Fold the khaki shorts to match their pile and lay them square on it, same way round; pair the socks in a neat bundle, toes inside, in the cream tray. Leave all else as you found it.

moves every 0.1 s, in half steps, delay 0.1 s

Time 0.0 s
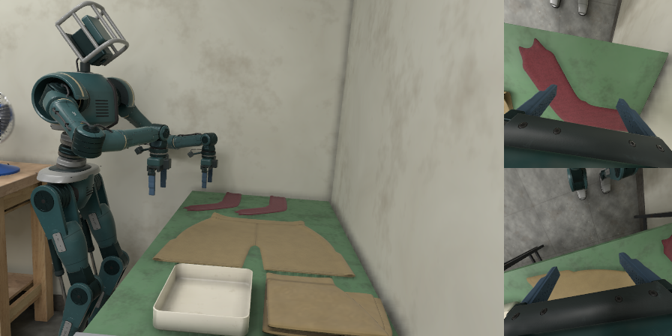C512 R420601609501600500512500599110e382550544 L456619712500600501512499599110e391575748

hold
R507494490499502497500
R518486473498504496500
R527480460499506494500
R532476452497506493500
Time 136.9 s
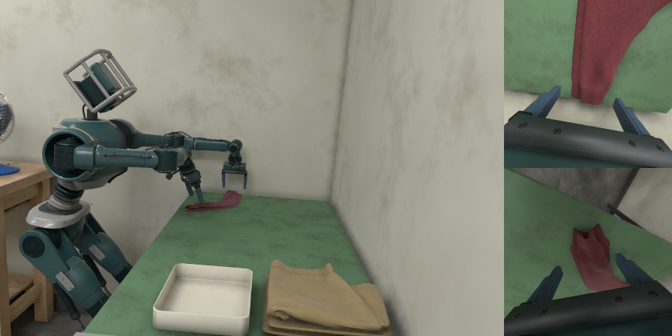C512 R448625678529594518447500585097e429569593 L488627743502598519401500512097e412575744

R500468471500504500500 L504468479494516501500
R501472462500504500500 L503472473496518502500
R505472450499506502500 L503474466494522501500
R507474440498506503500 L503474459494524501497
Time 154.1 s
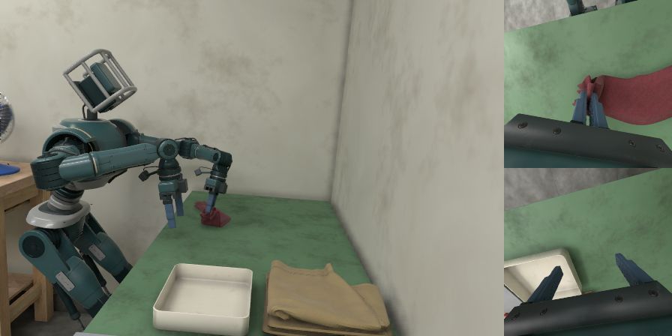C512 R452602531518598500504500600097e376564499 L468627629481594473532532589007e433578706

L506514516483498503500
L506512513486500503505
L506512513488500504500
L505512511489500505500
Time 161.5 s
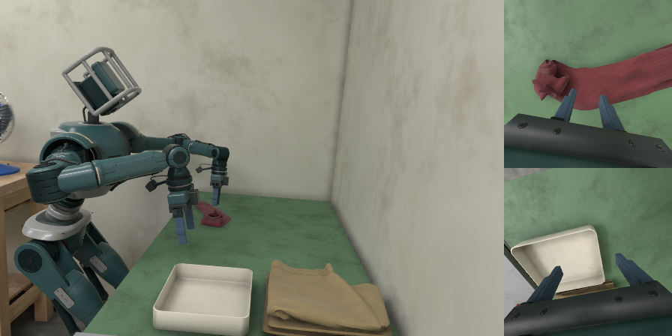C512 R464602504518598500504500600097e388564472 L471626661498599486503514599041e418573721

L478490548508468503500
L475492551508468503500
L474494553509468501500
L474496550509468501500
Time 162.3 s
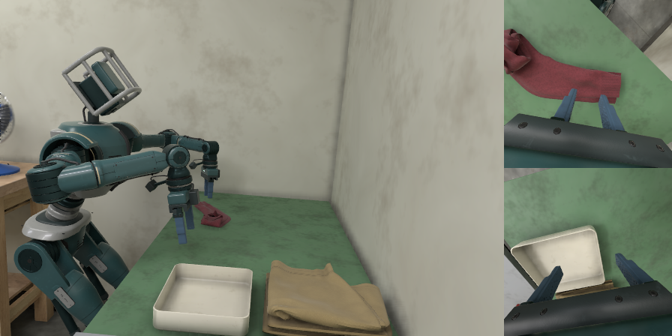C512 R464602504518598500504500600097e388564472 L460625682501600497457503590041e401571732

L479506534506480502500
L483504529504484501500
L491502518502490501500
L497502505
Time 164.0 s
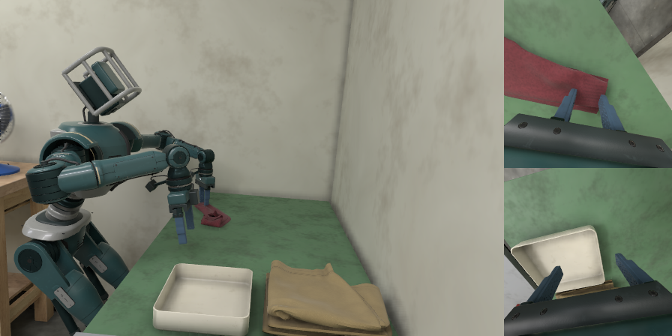C512 R464602504518598500504500600097e388564472 L456636689500600501446500584041e396573733

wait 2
L500502500
L500504500
L500506500
L500506500
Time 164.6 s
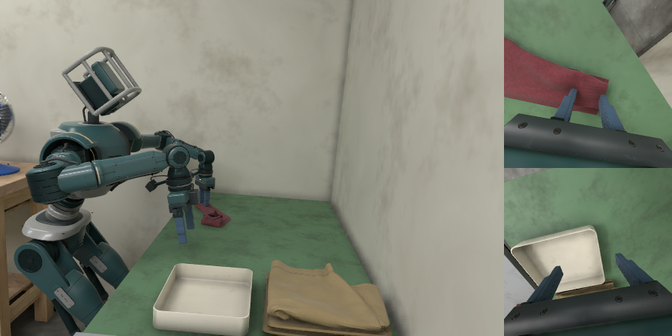C512 R464602504518598500504500600097e388564472 L456637689500600501446500584041e396573733

L500506500
L500506500
L500508500
L500508500
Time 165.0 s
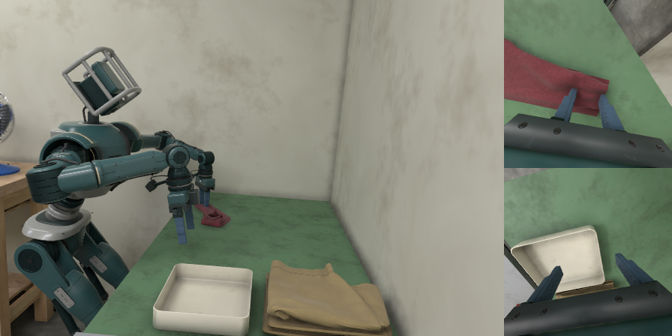C512 R464602504518598500504500600097e388564472 L456638689500600501446500584041e396573733

L500506500500500500496
L500506500
L500506500500500500496
hold
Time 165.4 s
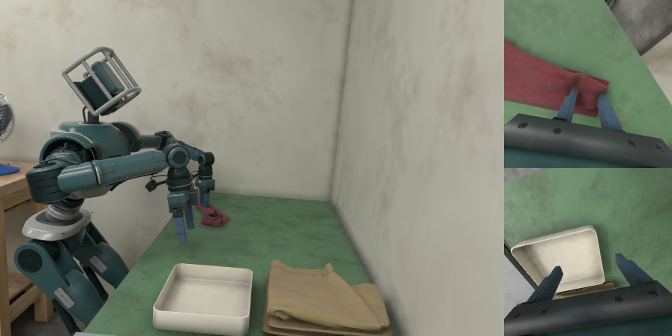C512 R464602504518598500504500600097e388564472 L456639689500600501446500584034e396573733

hold
L498506499
L498506499500500500496
hold
L500506500500500500497
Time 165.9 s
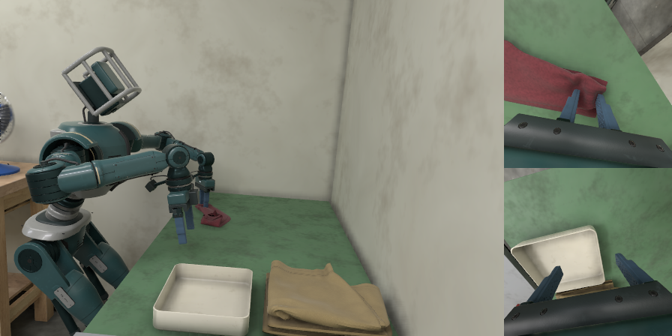C512 R464602504518598500504500600097e388564472 L456639689500600501446500584031e396573733

hold
L500508500
hold
L500506500499500502496
hold
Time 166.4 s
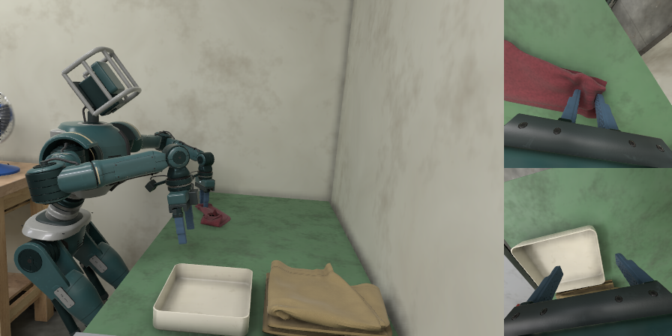C512 R464602504518598500504500600097e388564472 L456639689500600501446500584025e397573733

L500506500500500500497
hold
hold
hold
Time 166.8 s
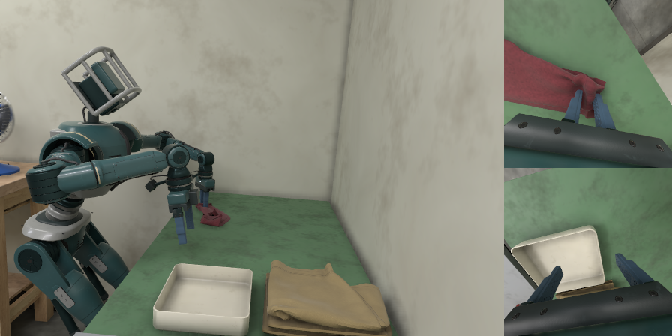C512 R464602504518598500504500600097e388564472 L456639689500600501446500584022e397573733

L499506502500500500496
hold
L498508499500500500496
hold
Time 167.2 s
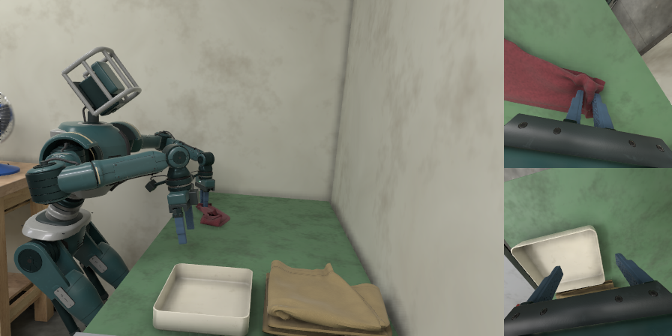C512 R464602504518598500504500600097e388564472 L456639689500600501446500584019e397573733

L499506502
hold
L497506501499500502496
hold
L499508502500500500497
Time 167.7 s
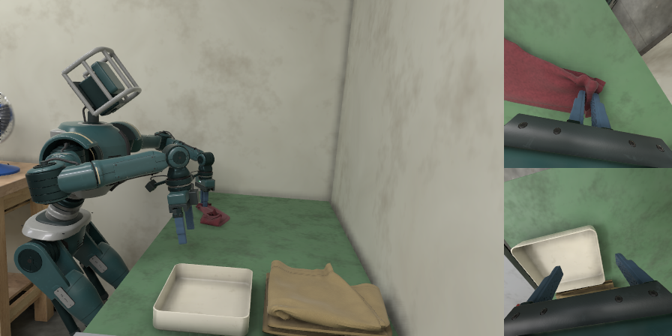C512 R464602504518598500504500600097e388564472 L456639689500600500446500584012e396573733

hold
hold
L499506502
L499506502502500501497
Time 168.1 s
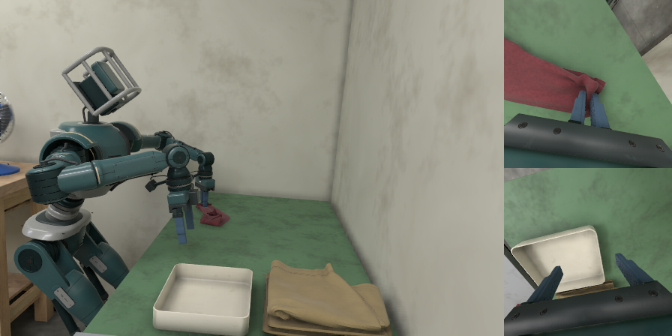C512 R464602504518598500504500600097e388564472 L456639689501600500446500584010e396573733

hold
hold
hold
L497508501499502502497
hold
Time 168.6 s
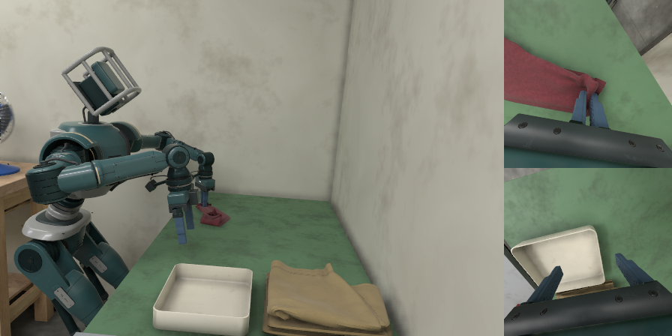C512 R464602504518598500504500600097e388564472 L456638689501600501446500584007e396573733

L499506502
hold
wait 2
L499496494499500497500
L499486487497502493500
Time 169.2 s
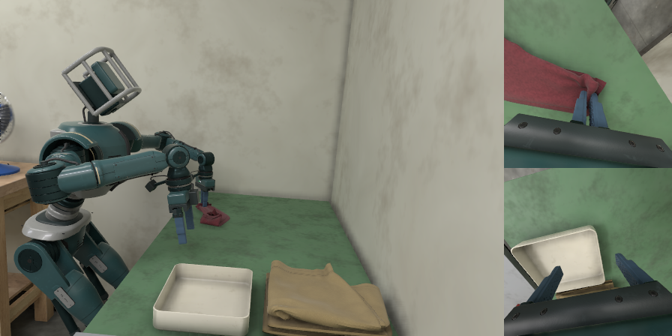C512 R464602504518598500504500600097e388564472 L456638688501600500447501585007e396573733

L499480483497504491500
L501476481498504489500
L502474479498504489500
L502474479498506492500
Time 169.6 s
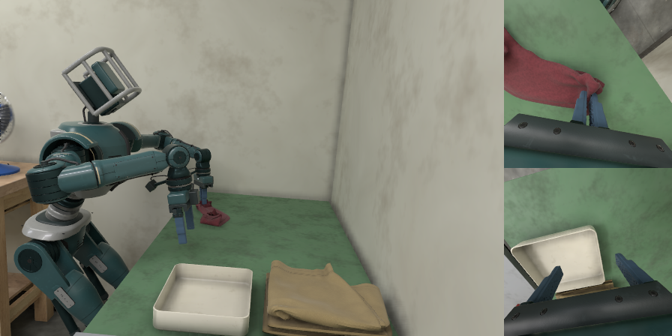C512 R464602504518598500504500600097e388564472 L456634685508600498449506586007e395572734

L503474478500508493500
L504474476500508493500
L503474473503508492500
L502472472504508493500
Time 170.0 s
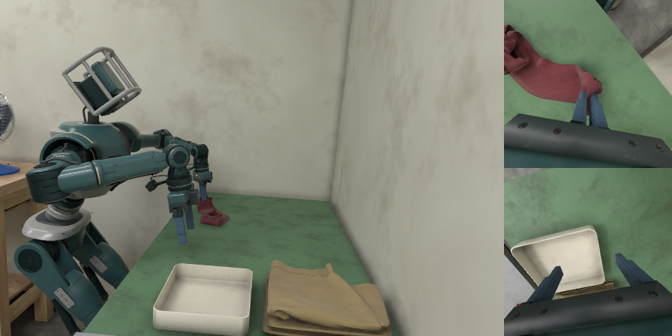C512 R464602504518598500504500600097e388564472 L456627679514599498455508589007e396572734

L504470469506510492500
L505470467506512492500
L506468466506514492500
L507468464506514492500
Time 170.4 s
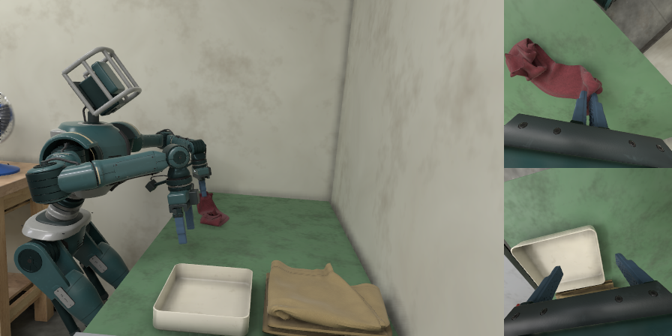C512 R464602504518598500504500600097e388564472 L457621673519598500462507592007e400571732

L507472464507514493500
L506474466506512494500
L506476466504512493500
L508476467503512495500
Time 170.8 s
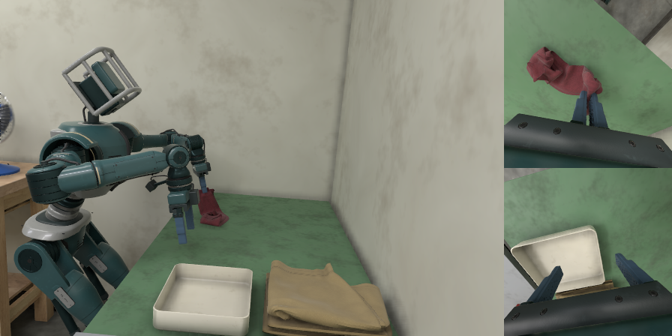C512 R464602504518598500504500600097e388564472 L459615664525597503472505596007e409570728

L508476467503510495500
L508478467503510495500e533484479
L510480468503510495500e532484481
L510482468505510496500e534490477
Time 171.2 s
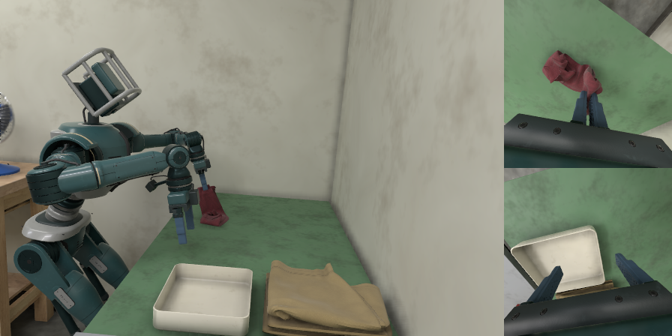C512 R464602504518598500504500600097e388564472 L460610658529596503479503598006e414569724

L508486467504510498500e534494475
L508492470506512499500
L509500472507512500500
L509504472509512501500
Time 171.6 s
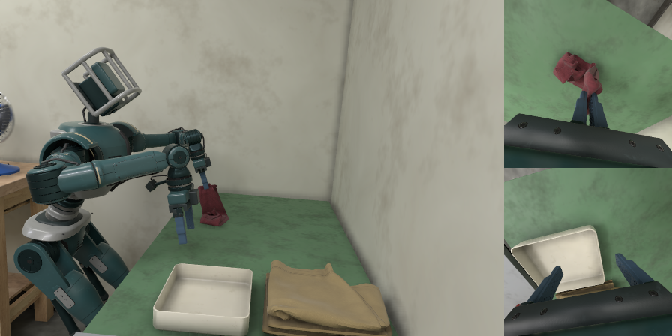C512 R464602504518598500504500600097e388564472 L463608650531595505488498599006e423567717

L507508471509512504500
L507512471513512506500
L506516473516512506500
L508518474516512506500
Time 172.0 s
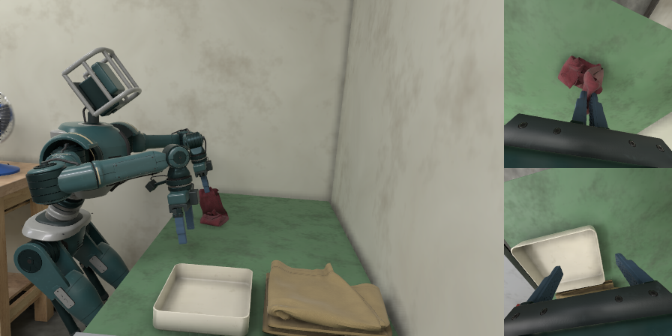C512 R464602504518598500504500600097e388564472 L464610644528595512497489599006e430567709

L507518476516510506500
L506516477514508504500
L503508488508506503500
L501502496
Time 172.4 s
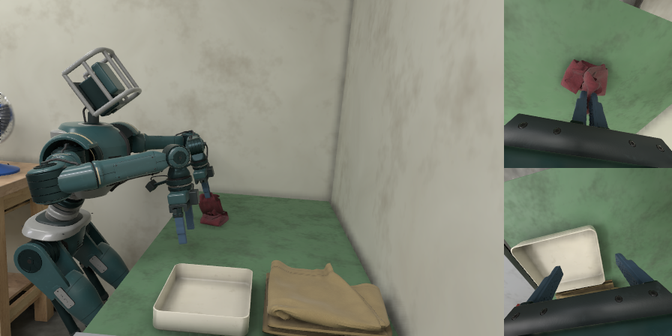C512 R464602504518598500504500600097e388564472 L465613639525595519504479598006e436567702

hold
hold
hold
L505504489507504504500e512484479
L511510476513508509500e525472456
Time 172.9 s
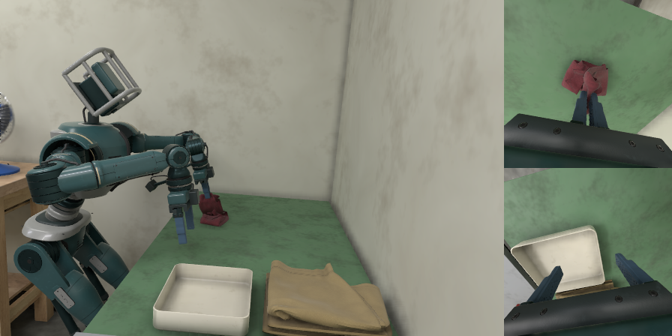C512 R464602504518598500504500600097e388564472 L465613639525595519504479598006e436567702

L513512470516508508500e526466450
L511516473514508507500e522474452
L508516477514508507500e520482453
L507518476514508507500e518484452
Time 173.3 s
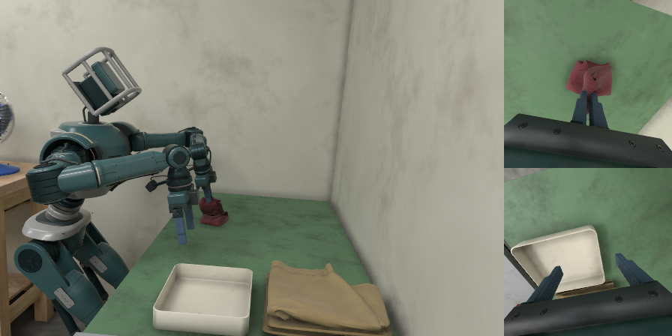C512 R464602504518598500504500600097e388564472 L468617633521593529512468594006e442560689

L505520474516508506500e517480446
L502520475514508504500
L499522476514506504500
L499524476516506506500e512498446
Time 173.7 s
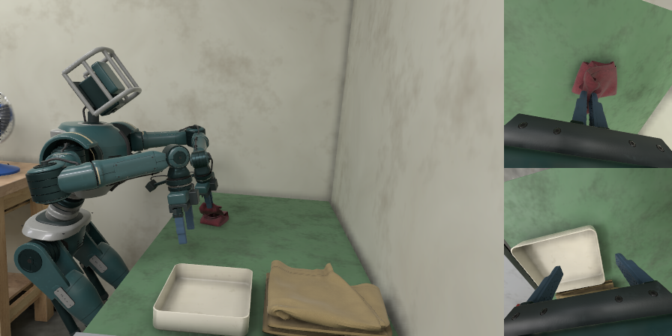C512 R464602504518598500504500600097e388564472 L469621628518591538518459589006e445559678

L499524476514506504500e509486443
L498524474514506504500e508498445
L497526479512506503500e507512454
L498524482511506502500e504510462
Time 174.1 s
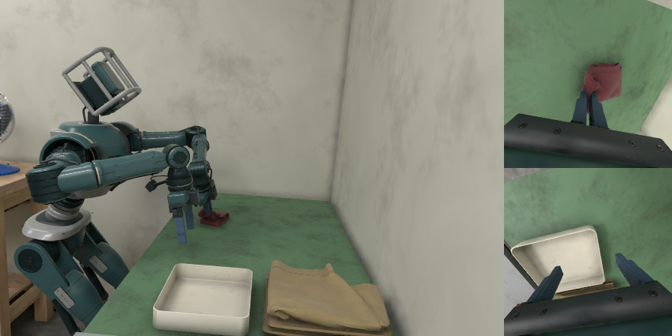C512 R464602504518598500504500600097e388564472 L468626622517586548524450583006e447559666

L497522483509506501500e502510468
L497520483507504500500
L497520486506504499500
L495518489506504499500
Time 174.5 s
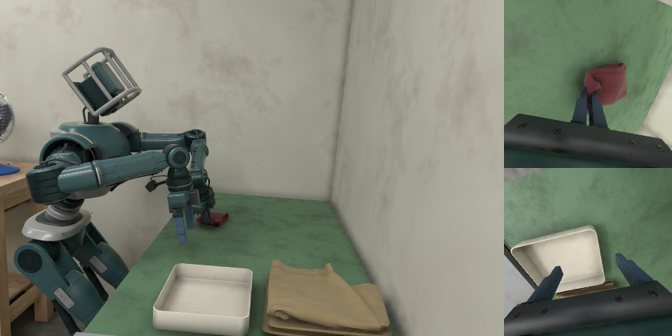C512 R464602504518598500504500600097e388564472 L468631619518584552527445579006e447561661

L493518493
L494516494503502499500
L498510496
hold
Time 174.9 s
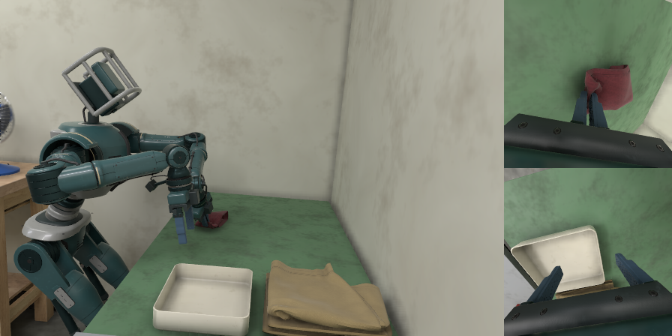C512 R464602504518598500504500600097e388564472 L467635617520582554528442577006e447563657

hold
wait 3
L500500500496500502507
L498500499491500503515
L498500499488500504500
